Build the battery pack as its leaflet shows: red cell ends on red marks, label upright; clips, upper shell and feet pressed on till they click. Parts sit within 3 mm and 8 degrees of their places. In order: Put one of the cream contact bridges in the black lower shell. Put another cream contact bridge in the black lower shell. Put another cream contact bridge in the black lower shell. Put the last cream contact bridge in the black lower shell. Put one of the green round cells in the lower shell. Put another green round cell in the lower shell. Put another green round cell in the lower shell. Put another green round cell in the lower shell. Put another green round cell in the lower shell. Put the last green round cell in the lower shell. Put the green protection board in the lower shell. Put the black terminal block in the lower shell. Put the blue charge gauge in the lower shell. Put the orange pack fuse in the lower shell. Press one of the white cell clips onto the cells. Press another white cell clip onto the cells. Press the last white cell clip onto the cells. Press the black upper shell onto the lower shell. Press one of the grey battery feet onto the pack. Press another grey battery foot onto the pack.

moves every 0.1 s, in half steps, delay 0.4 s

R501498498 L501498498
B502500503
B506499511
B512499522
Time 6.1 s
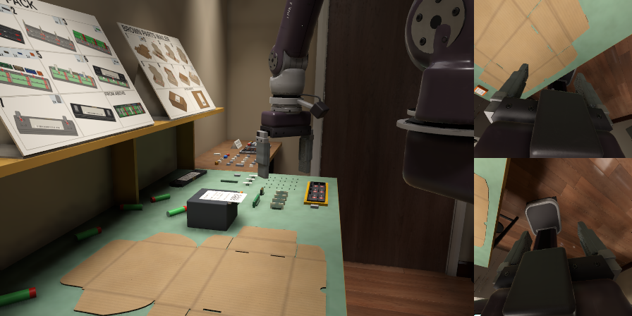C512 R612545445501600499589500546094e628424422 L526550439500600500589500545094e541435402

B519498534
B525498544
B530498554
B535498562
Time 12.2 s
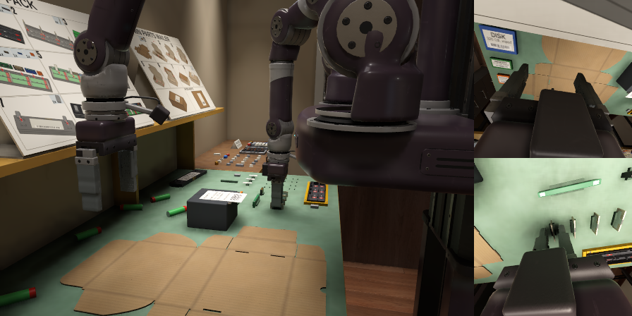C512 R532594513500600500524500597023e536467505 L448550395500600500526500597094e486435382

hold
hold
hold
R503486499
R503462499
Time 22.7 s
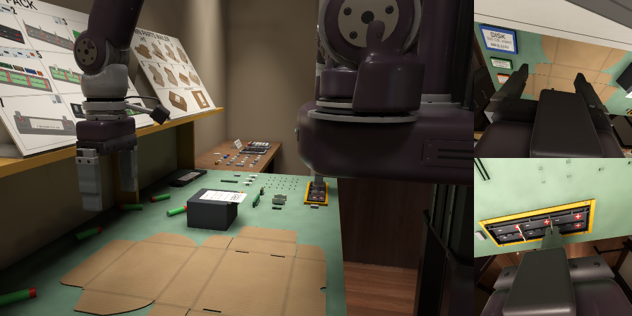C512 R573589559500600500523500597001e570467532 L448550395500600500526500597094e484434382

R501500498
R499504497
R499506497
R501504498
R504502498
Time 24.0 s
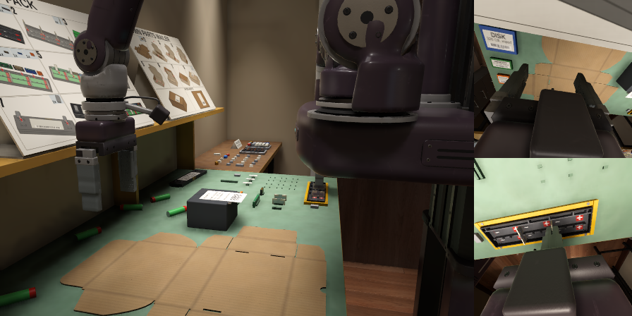C512 R573592559500600500523500597001e571469533 L448550395500600500526500597094e484434382

hold
R501498498500500500511
hold
hold
hold
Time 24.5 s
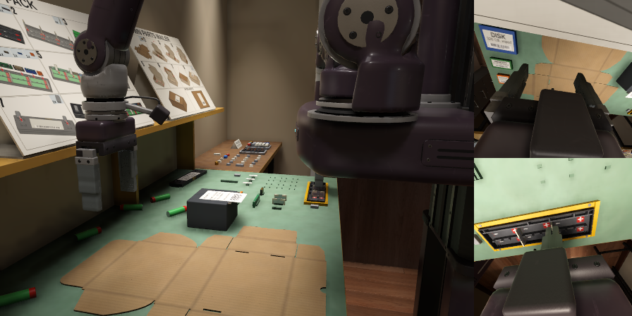C512 R573593559500600500523500597001e570471533 L448550395500600500526500597094e484434382

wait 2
R497488493
R488470485
R467464467500500500517
R440474442
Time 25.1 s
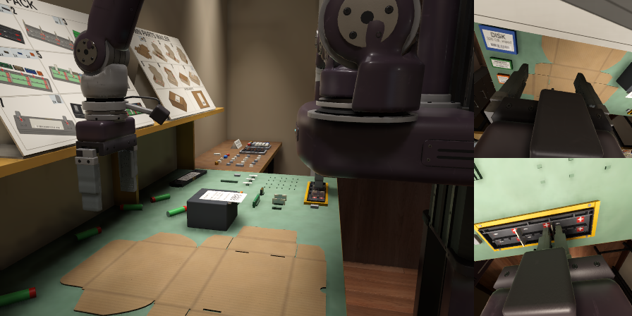C512 R573593559500600500523500597012e570471533 L448550395500600500526500597094e484434382

R422488426
R416494420
R414496419
R414496419499500502500
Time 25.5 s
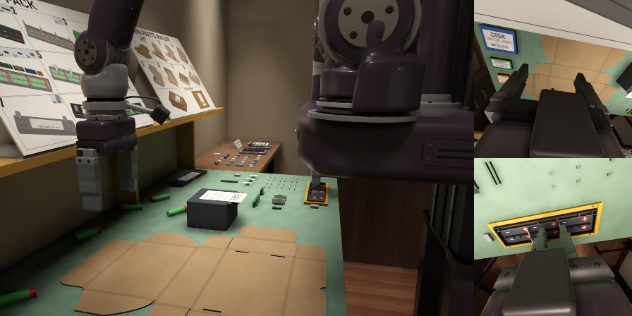C512 R568588554500600500523500597029e568465532 L449550395500600500526500597094e484434382

R417498418
R422502421
R436508437
R456514457
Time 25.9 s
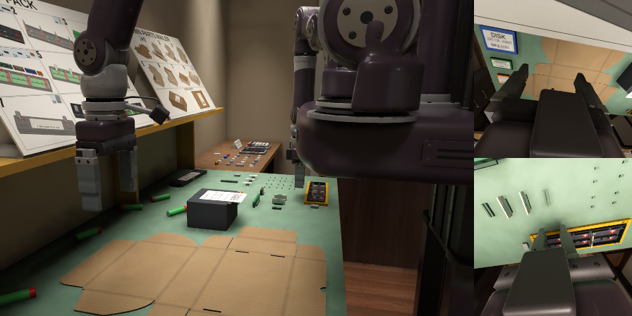C512 R551587538500600500523500597029e554460530 L448550395500600500526500597094e484434382

R477514476
hold
R499500497
hold
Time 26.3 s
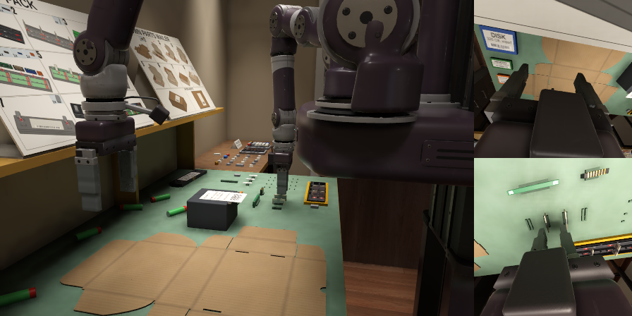C512 R536588524501600500523500597029e537460526 L448550395500600500526500597094e484434382

hold
R501506498500500500494
R502516501
R502518501
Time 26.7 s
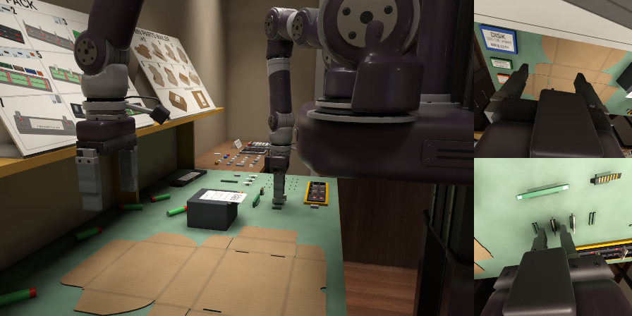C512 R534590523500600500524500597029e533462525 L449550395500600500526500597094e485434382

R502514501
R501508498
R501502498
hold
